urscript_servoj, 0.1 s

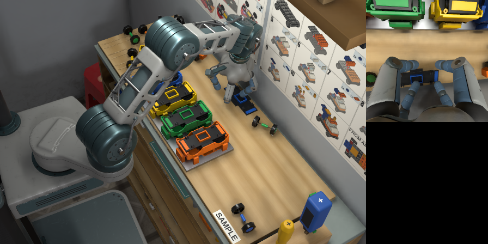R joints 48 -62 41 80 -15 57 -23, 610 42 55, -1 14 -99, 65 75 10, 61, tips 0 -40 157, 40 0 157, 0 40 157, -39 0 157. Torso joints 543. Base. Camera 51 -813 1135, 26 57 -78, 91 -42 0
servoj([0.8448, -1.0904, 0.7183, 1.3902, -0.2537, 0.9974, -0.3984])
rq_move(159)
set_thumb([0.000, -0.040, 0.157])
set_index([0.040, 0.000, 0.157])
set_middle([0.000, 0.040, 0.157])
set_ring([-0.039, 0.000, 0.157])
set_torso([0.543])
set_base([0.000, 0.000, 0.0000])

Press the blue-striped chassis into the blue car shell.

servoj([0.8467, -1.0946, 0.7353, 1.3984, -0.2427, 0.9721, -0.4088])
set_middle([0.000, 0.039, 0.157])
set_ring([-0.040, 0.000, 0.157])
set_base([0.000, 0.000, 0.0001])
